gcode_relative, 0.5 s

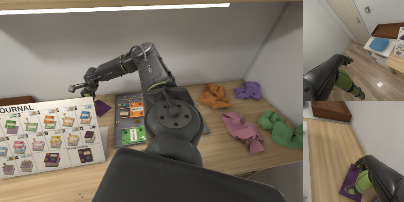R 521 -503 60, -11 18 -98, 92 -36 -17, 43, tips 15 7 124, 15 86 125, 6 44 74, -10 40 66, -22 39 59. L 498 221 524, 0 0 -100, -100 0 0, 96, tips 15 12 123, 21 -106 124, 4 -106 125, -13 -107 122, -28 -104 102. Base. Head -75 45. Camera 44 -80 621, 18 -69 -70, -97 -26 0

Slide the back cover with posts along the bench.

T1 G91 G1 X-4.0 Y-5.9 Z0.5 A0.0 B0.0 C1.8 S38.6
T1 M100 (thumb) 0.5 6.3 0.2
T1 M100 (index) 0.4 -3.6 1.0
